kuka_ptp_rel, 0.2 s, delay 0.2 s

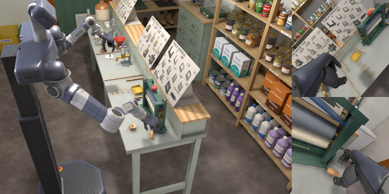R joints 36 65 -114 78 22 -56 97, 572 -171 69, 7 4 -100, 95 -32 5, 47, tips 15 15 124, 24 77 126, 6 77 125, -10 40 66, -21 39 60. L joints 86 60 -54 98 73 -90 -19, 429 439 323, 0 -1 -100, -97 26 0, 19, tips 16 -24 125, 14 -72 125, 6 -43 74, -10 -41 66, -21 -39 60. Torso joints 694. Base. Camera 162 -1309 1243, 24 76 -61, 96 -29 2

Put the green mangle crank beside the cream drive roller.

R: GRIP(33.0)
R: SET_thumb({thumb_x 0.0, thumb_y 10.2, thumb_z -2.0})
R: SET_index({index_x 0.0, index_y -6.3, index_z -1.0})
R: SET_middle({middle_x 0.0, middle_y -5.4, middle_z -2.0})
R: SET_ring({ring_x 0.0, ring_y 0.0, ring_z -1.9})
R: SET_little({little_x -0.3, little_y 1.0, little_z -2.0})
